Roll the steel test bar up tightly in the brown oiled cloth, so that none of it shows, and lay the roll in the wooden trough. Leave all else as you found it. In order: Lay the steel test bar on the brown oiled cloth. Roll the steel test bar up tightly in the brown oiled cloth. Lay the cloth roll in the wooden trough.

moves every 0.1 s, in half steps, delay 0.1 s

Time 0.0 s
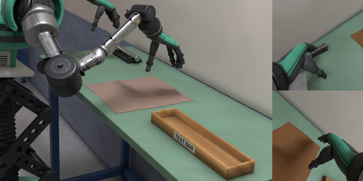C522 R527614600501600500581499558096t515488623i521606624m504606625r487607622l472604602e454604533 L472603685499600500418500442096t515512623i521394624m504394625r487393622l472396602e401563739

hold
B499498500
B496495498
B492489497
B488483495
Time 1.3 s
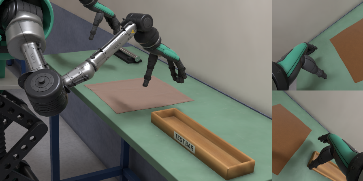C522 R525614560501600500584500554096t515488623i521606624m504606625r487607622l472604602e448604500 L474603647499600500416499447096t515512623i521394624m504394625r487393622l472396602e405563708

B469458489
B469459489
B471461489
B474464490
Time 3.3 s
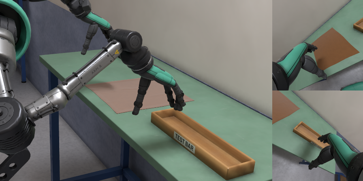C522 R518614510501600500588499548096t515488623i521606624m504606625r487607622l472604602e438604451 L473603600499600500412500452096t515512623i521394624m504394625r487393622l472396602e409563662

R501482539503494497500
R497472562503490497500e536480507
R495466578503488497500e548472510
R491460587505486498500e553462509
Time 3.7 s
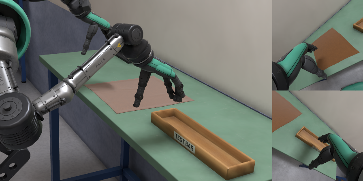C522 R518610519502600502585497553096t515488623i521606624m504606625r487607622l472604602e442601452 L473603600499600500412500452096t515512623i521394624m504394625r487393622l472396602e409563662

R484460587503486497500e551450509
R479458580502488496500e547438507
R475462568501494498500e538430503
R475470553499498502500e529428499
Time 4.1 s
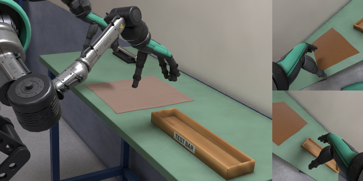C522 R516602536504600503580495560096t515488623i521606624m504606625r487607622l472604602e452591453 L473603600499600500412500452096t515512623i521394624m504394625r487393622l472396602e409563662

R478474532497504501500e518426499
R483480514497508503500e504430491
R487486501498512504500e495434491
R491488492500514504500
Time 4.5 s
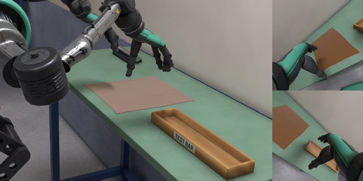C522 R511597541502600500582498557096t515488623i521606624m504606625r487607622l472604602e456576453 L473603600499600500412500452096t515512623i521394624m504394625r487393622l472396602e409563662

R494492484499514502500e484452487
R496494483499512502500e484462491
R499496487501510503500e488478493
R499498493e493488497
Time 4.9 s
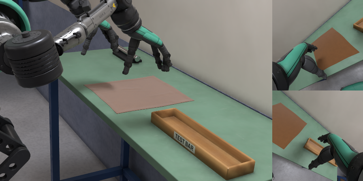C522 R510596538501600500587500549096t515488623i521606624m504606625r487607622l472604602e453566451 L473603600499600500412500452096t515512623i521394624m504394625r487393622l472396602e409563662

Re496494498
hold
hold
hold
R500502500t500504501i500496501m500496500r500496500l500497502 L506502533t500496501i500504501m500504500r500504500l500503502
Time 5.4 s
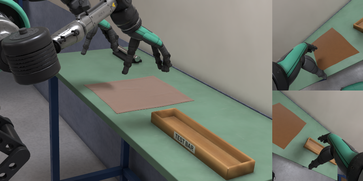C522 R510596538500600500588500548096t515488623i521606624m504606625r487607622l472604602e452564450 L473603600499600500412500452096t515512623i521394624m504394625r487393622l472396602e409563662

R500506500t500510501i500490501m500490500r500490500l500493504 L510506567500502500500t500490501i500510501m500510500r500510500l500507504
R500510500t500511501i500488501m500488500r500488500l500491504 L515510598500504500500t500489501i500512501m500512500r500512500l500509504
R499510502t500513500i500488500m500488500r500488500l501491504 L517512607t500487500i500512500m500512500r500512500l501509504
R499512502t500512500i500489500m500488500r500488500l501492503 L519514613500504500500t500488500i500511500m500512500r500512500l501508503
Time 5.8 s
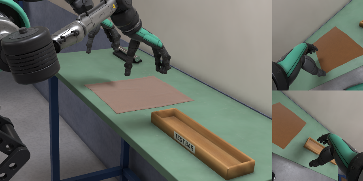C522 R510597538500600500588500548084t515497624i521595626m504597625r488597622l472597606e452564450 L475604611499600500412499453084t515503624i521405626m504403625r488403622l472403606e402565668

R498512499t500512500i500489500m500488500r500488500l500491502 L519514613501504498500t500488500i500511500m500512500r500512500l500509502
R499514497t500513500i500489500m500488500r500488500l500488501 L519514613501504498500t500494500i500510500m500512500r500511500l500508501e439508530
R501516498t500506500i500494500r500493500 L518514615501504498500t500489500i500504500m500502500r500505500l500506500
R500518500t500510499i500495499m500498499r500495500l500494500 L518512615500504500500t500499500m500501500l500502500
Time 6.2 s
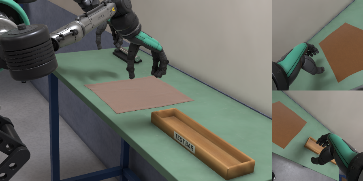C522 R510600538500600500588500548054t515512624i521581626m504582625r488582622l472584609e451562449 L479608633499600500410500456055t515489624i521419626m504418625r488418622l473414609e390568675

R500518500t500499500i500498500m500498500r500498500l500498500 L518514615500504500500t500497500i500502500m500502500r500502500l500504500
R500518500498502499500t500503500i500497500m500496500r500497500l500497500 L519514613501504498500t500490498i500508499m500506499l500503500
R500518500t501511498i500493499 L517514612501504498500t500499500i500502500m500502500
R500518500t500501500i500498500m500499500 L517512612e485502504
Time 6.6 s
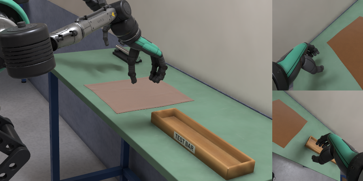C522 R510604538500600500588500548044t515517624i521576625m504577625r488577622l472579609e451562449 L484611656499600500409499459045t515483624i521423625m504422625r488421622l473419609e382570678

R498516499t500507499i500496500m500497500 L518514615500504500500
R498514499t499495501i500502501m500499500 L519514613
R500514500 L519514613501504498500
R500514500m500501500 L520516611501504498500
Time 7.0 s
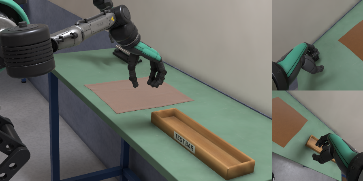C522 R510607538500600499588500548034t515524624i521572625m504573625r488575622l472577609e451561449 L487613679499600500408499461047t515484624i521422626m504422625r488422622l473420609e380571679

R500512500 L520520611501504498500
R500510500 L520532606501504498500
R500508500 L516544600
R500508500 L513548582501502498500
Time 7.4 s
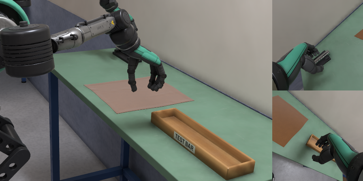C522 R510609538500600499588500548040t515519624i521574626m504574625r488575622l472577609e451561449 L492618701499600499407499464047t515484624i521422626m504422625r488422622l473420609e386574677

R500506500 L512544559
L508528532
R498500499
hold
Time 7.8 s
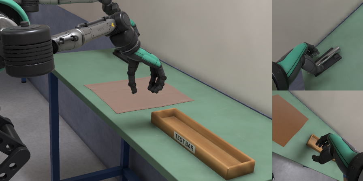C522 R510611538500600499588500548040t515519624i521574626m504574625r488575622l472577609e451562449 L494626715500600499406500465047t515484624i521422626m504422625r488422622l473420609e394577673

hold
hold
L500500500
hold
L500504500
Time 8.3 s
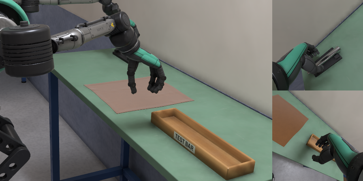C522 R510611538500600499588500548040t515519624i521574626m504574625r488575622l472577609e451561449 L494626715500600500406500465047t515484624i521422626m504422625r488422622l473420609e394577673

L502508501
L503512499
L503512499
L503512499
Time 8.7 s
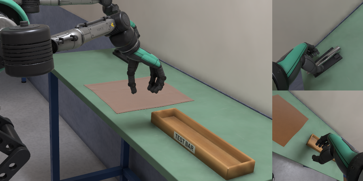C522 R510611538500600499588500548040t515519624i521574626m504574625r488575622l472577609e451561449 L494628715500600500406500465047t515484624i521422626m504422625r488422622l473420609e395578672

L502510501
L502510501
L502510501
L502512501
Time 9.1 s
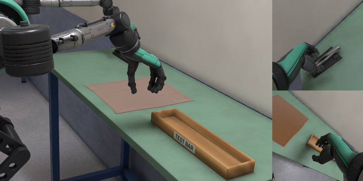C522 R510611538500600499588500548040t515519624i521574626m504574625r488575622l472577609e451561449 L495630715500600500406500465047t515484624i521422626m504422625r488422622l473420609e396579672

L502512501
L500512500
L501512498
L498512499
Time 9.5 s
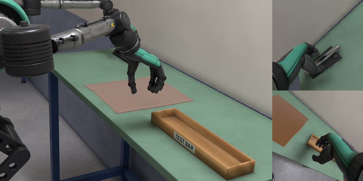C522 R510611538500600499588500548040t515519624i521574626m504574625r488575622l472577609e451561449 L495633715500600500406500465047t515484624i521422626m504422625r488422622l473420609e396580671

L500512500
L500512500
L500512500
L500510500e502496501
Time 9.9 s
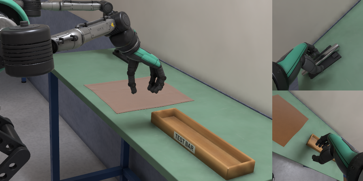C522 R510611538500600499588500548040t515519624i521574626m504574625r488575622l472577609e451561449 L495635715500600500406500465047t515484624i521422626m504422625r488422622l473420609e397581671

L500510500
L500508500
L498510499
L498508499
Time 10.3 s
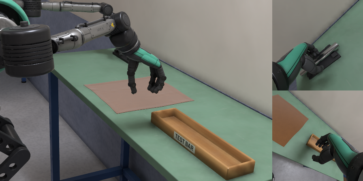C522 R510611538500600499588500548040t515519624i521574626m504574625r488575622l472577609e451561449 L495638715500600500406500465047t515484624i521422626m504422625r488422622l473420609e397581671

L497510501
L500500500
hold
hold
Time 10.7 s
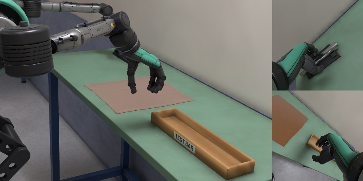C522 R510611537500600500588500548040t515519624i521574626m504574625r488575622l472577609e451561449 L495638715500600500406500465047t515484624i521422626m504422625r488422622l473420609e397581671

hold
Lt499499500
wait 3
Lt500498500i500503500m500502500r500502500l500503500
Lt500495500i500505500m500505500r500505500l500506500
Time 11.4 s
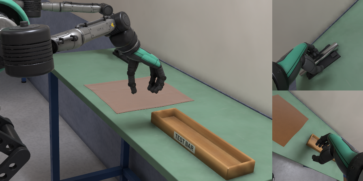C522 R510611538500600499588500548040t515519624i521574626m504574625r488575622l472577609e451561449 L495638715500600500406500465047t515484625i521422626m504422625r488422622l473420609e397581671

Li500505500m500505500r500505500l500506500
Lt500495500i500506500m500505500r500505500l500505500
Lt500495500i500506500m500505500r500505500l500505500
Li500506500m500505500r500505500l500505500
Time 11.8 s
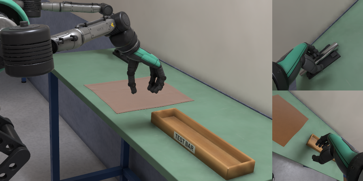C522 R510611538500600499588500548040t515519624i521574626m504574625r488575622l472577609e451561449 L495638715500600500406500465036t515480625i521430626m504428625r488428622l472427609e397581671

Lt500495500i500506500m500505500r500505500l500505500
Lt500495500i500506500m500505500r500505500l500505500
Lt500494500i500501500m500505500r500505500l500505500
Lt500494500m500505500r500505500l500505500
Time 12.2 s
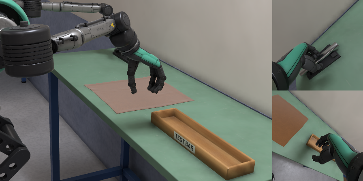C522 R510611538500600499588500548040t515519624i521574626m504574625r488575622l472577609e451561449 L495638715500600500406500465025t515475625i521435626m504435625r488435622l472434609e397581671

Lt500494500m500505500r500505500l500505500
Lt500496499m500500499r500505500l500505500
Lt501486496i500510497m500504498r500503499l500503500
Lt502472489i499517494m500508496r500504498
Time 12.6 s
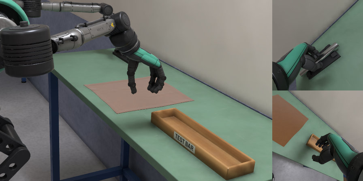C522 R510611538500600499588500548040t515519624i521574626m504574625r488575622l472577609e451561449 L495638715500600500406500465022t515472625i521434626m504436626r487439622l472440609e397581671

Lt504460481i499523491m500512495r501506498
Lt504462482i499522492
hold
Lr500506498
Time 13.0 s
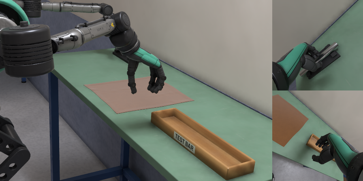C522 R510611538500600499588500548040t515519624i521574626m504574625r488575622l472577609e451561449 L495638715500600500406500465018t516470624i521436625m503437625r488439622l472441609e397581671

hold
hold
L500490500
L498478499
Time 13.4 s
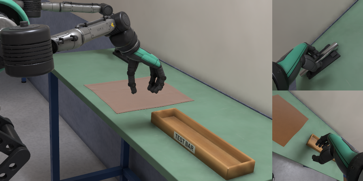C522 R510611538500600499588500548040t515519624i521574626m504574625r488575622l472577609e451561449 L495638715500600500406500465018t516470624i521435626m503437625r487439622l472441609e397581671

L501458494500500500500
L502440479
L504446445
L505464413t502464483i499524491r501506498
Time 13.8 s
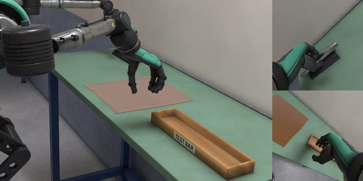C522 R510611538500600499588500548040t515519624i521574626m504574625r488575622l472577609e451561449 L496631712500600500406500465018t517469624i521435626m503437625r487440622l472441609e395579672

L507484392500502500500
L509490388e483490510
L509496388e491490505
L507494388e499490502
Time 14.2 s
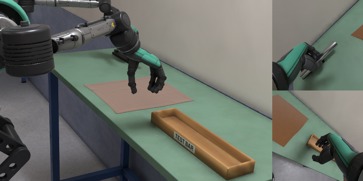C522 R510611538500600499588500548040t515519624i521574626m504574625r488575622l472577609e451561449 L497629691500600500406500466018t517469624i519435626m503438625r487441622l472441609e389577675

L508494386t500464483
L508494386
L508496386
L507496388
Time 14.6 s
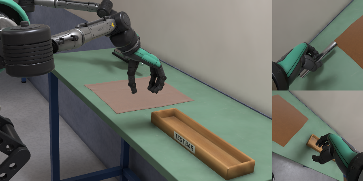C522 R510611538500600499588500548040t515519624i521574626m504574625r488575622l472577609e451561449 L498629669500600500406500466018t516470624i519435626m503438625r487441622l472441609e390577675

L508496386499502502500e533498484
L507496388e537496481
L507494388e541498476
L509494388e545502471
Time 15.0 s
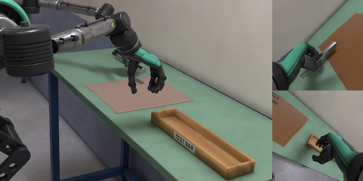C522 R510611538500600499588500548040t515519624i521574626m504574625r488575622l472577609e451561449 L499630646500600500406500466018t516470624i519435626m503438625r487441622l472441609e396577672

L508496386500502500500t499464483m502511495r501506498e548500468
L507498388e550500465
L509494388e550500459
L508492390e553500453
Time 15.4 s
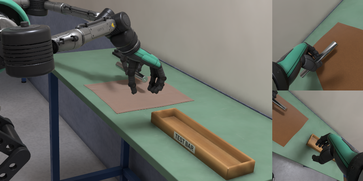C522 R510611538500600499588500548040t515519624i521574626m504574625r488575622l472577609e451562449 L501630624500600500406500467018t516470624i519435626m504437625r488441622l472441609e405577666

L504494404e545500456
L504496425e535502465
L502494460e520498478
L500496485e508498492
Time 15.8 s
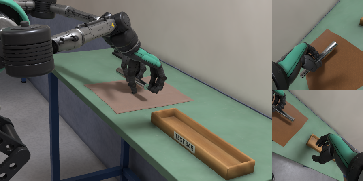C522 R510611538500600499588500548040t515519624i521574626m504574625r488575622l472577609e451561449 L502630606500600500406500467018t516470624i519435626m504437625r488441622l472441609e414578657

Le500498500
Lt498464483
hold
hold
